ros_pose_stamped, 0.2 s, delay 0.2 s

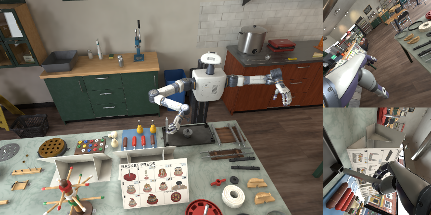R 539 -455 177, 3 -87 -50, 100 3 0, 11, tips 15 35 124, 24 61 125, 5 61 125, -10 43 56, -20 39 54. L 500 420 351, 26 2 -97, -96 -8 -26, 96, tips 15 12 123, 21 -106 124, 4 -106 125, -13 -107 122, -28 -104 102. Base. Camera 1623 -580 1274, -78 6 -62, 10 99 -3
right_pose: {position: {x: 0.5393, y: -0.4552, z: 0.1774}, orientation: {x: 0.601, y: 0.623, z: -0.349, w: 0.360}}
right_gripper: {position: 0.0105}
right_thumb: {thumb_x: 0.0150, thumb_y: 0.0351, thumb_z: 0.1238}
right_index: {index_x: 0.0238, index_y: 0.0607, index_z: 0.1250}
right_middle: {middle_x: 0.0055, middle_y: 0.0606, middle_z: 0.1249}
right_ring: {ring_x: -0.0099, ring_y: 0.0429, ring_z: 0.0557}
right_little: {little_x: -0.0202, little_y: 0.0386, little_z: 0.0536}
left_pose: {position: {x: 0.4998, y: 0.4199, z: 0.3507}, orientation: {x: -0.730, y: 0.671, z: -0.088, w: 0.097}}
left_gripper: {position: 0.0960}
left_thumb: {thumb_x: 0.0151, thumb_y: 0.0120, thumb_z: 0.1231}
left_index: {index_x: 0.0211, index_y: -0.1057, index_z: 0.1242}
left_middle: {middle_x: 0.0040, middle_y: -0.1062, middle_z: 0.1253}
left_ring: {ring_x: -0.0125, ring_y: -0.1069, ring_z: 0.1216}
left_little: {little_x: -0.0281, little_y: -0.1044, little_z: 0.1022}
base: {forward: 0.0000, left: 0.0000, turn_left: 0.000}

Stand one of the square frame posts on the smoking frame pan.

right_pose: {position: {x: 0.5396, y: -0.4551, z: 0.1690}, orientation: {x: 0.600, y: 0.623, z: -0.349, w: 0.360}}
right_gripper: {position: 0.0000}
right_thumb: {thumb_x: 0.0170, thumb_y: 0.0560, thumb_z: 0.1153}
right_index: {index_x: 0.0217, index_y: 0.0501, index_z: 0.1214}
right_middle: {middle_x: 0.0052, middle_y: 0.0499, middle_z: 0.1201}
right_ring: {ring_x: -0.0101, ring_y: 0.0431, ring_z: 0.0552}
right_little: {little_x: -0.0193, little_y: 0.0386, little_z: 0.0538}
left_pose: {position: {x: 0.4998, y: 0.4204, z: 0.3505}, orientation: {x: -0.730, y: 0.671, z: -0.088, w: 0.097}}
